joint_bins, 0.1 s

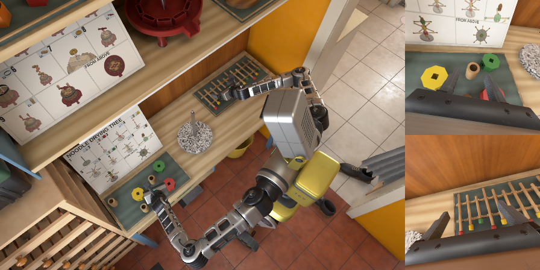R joints 63 52 -85 103 20 -61 -99, 572 -264 127, 75 -13 -64, -18 -98 0, 110. L joints 49 75 -78 92 -78 15 -27, 516 375 88, 69 -33 -64, -43 -90 0, 56. Torso joints 480. Base. Camera 41 527 1471, 29 -33 -90, -78 -62 -2

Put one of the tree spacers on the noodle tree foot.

128 128 128 128 128 128 128 255 128 127 128 127 127 128 128 131 128 128 128 128
